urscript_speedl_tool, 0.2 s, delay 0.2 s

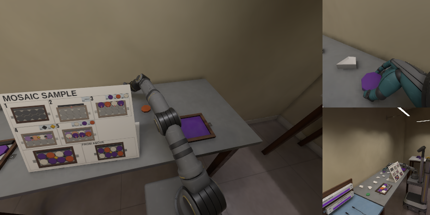R -264 479 606, -58 77 -28, -43 0 90, 33, tips 13 8 104, 13 70 105, 6 37 57. Base. Head -12 44. Camera 1345, 0 69 72, 100 0 0

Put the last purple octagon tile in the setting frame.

speedl(in_tool([-0.073, -0.099, -0.152, 0.00, 0.00, 0.00]), a=5)
rq_move(197)
set_thumb([0.000, 0.000, 0.000])
set_index([0.000, 0.000, 0.000])
set_middle([0.000, 0.000, -0.008])
set_base([0.000, 0.000, 0.00])
set_head([0.00, 0.00])
